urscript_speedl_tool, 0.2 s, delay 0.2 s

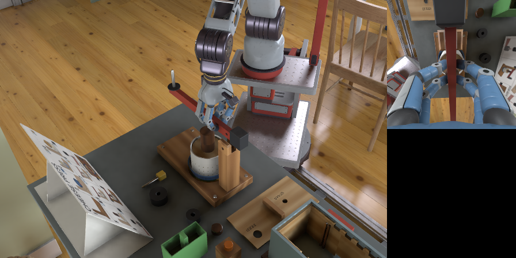R 18 831 920, -1 100 -1, -79 -1 -61, 9, tips 18 -12 145, 18 13 145, -18 13 145, -18 -12 145. Base. Camera 1087, -4 68 73, 100 5 0

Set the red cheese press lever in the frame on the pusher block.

speedl(in_tool([0.003, -0.003, 0.019, 0.00, 0.00, 0.00]), a=5)
rq_move(255)
set_thumb([0.000, 0.000, 0.000])
set_index([0.000, 0.000, 0.000])
set_middle([0.000, 0.000, 0.000])
set_ring([0.000, 0.000, 0.000])
set_base([0.000, 0.000, 0.00])
